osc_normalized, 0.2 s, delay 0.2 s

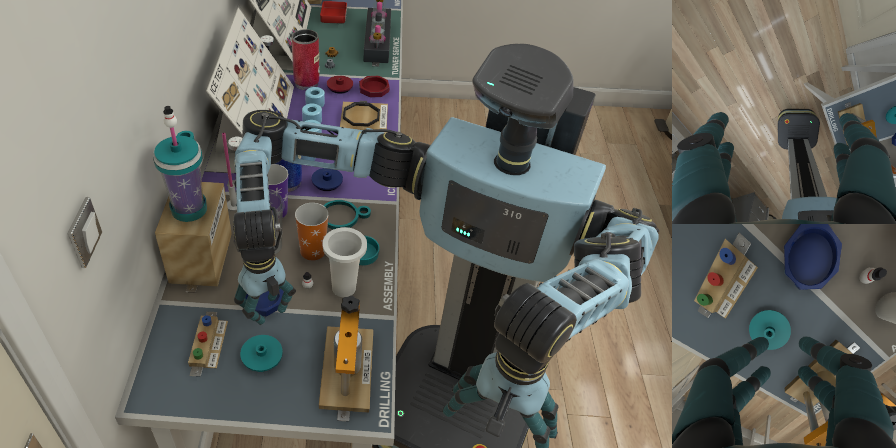R 424 -338 138, -1 2 -100, -90 44 2, 31, tips 18 -24 131, 19 23 131, -19 24 131, -19 -23 131. L 569 154 366, 0 0 -100, 0 -100 0, 112, tips 19 66 131, 19 -66 131, -19 -66 131, -19 66 131. Base. Camera 1066 170 1192, -62 -34 -71, -48 88 0

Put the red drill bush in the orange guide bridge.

[0.103, -0.178, -0.125, -0.013, 0.003, 0.206, 0.45, 0.000, 0.000, 0.000, 0.000, 0.000, 0.000, 0.000, 0.000, 0.000, 0.000, 0.000, 0.000, 0.000, 0.000, 0.000, 0.000, 0.000, 0.000, -1.00, 0.000, 0.000, 0.000, 0.000, 0.000, 0.000, 0.000, 0.000, 0.000, 0.000, 0.000, 0.000, 0.000, 0.000, 0.000]
